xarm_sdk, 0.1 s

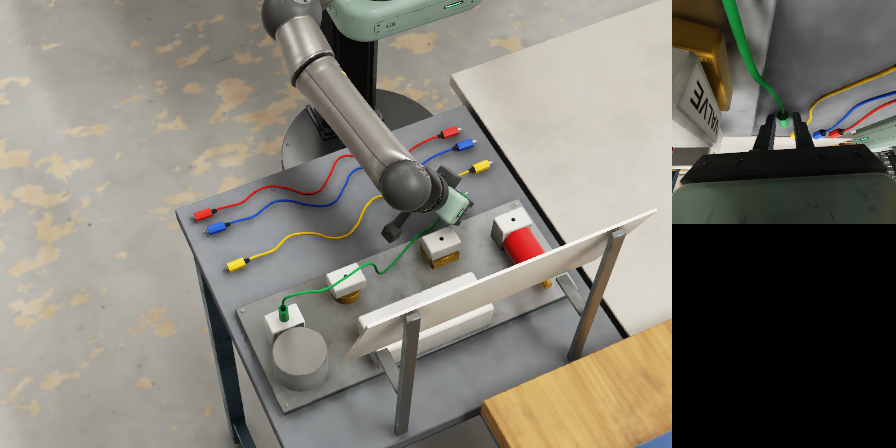R 594 -112 16, -23 58 -78, -93 -37 0, 24. Camera 1526 -732 1566, -52 22 -83, 40 92 0
arm.set_servo_cartesian([593.7, -112.1, 15.7, -180.0, 38.5, -68.0])
arm.set_gripper_position(186)

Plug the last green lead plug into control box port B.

arm.set_servo_cartesian([593.7, -112.0, 14.6, -180.0, 38.5, -68.0])
arm.set_gripper_position(0)
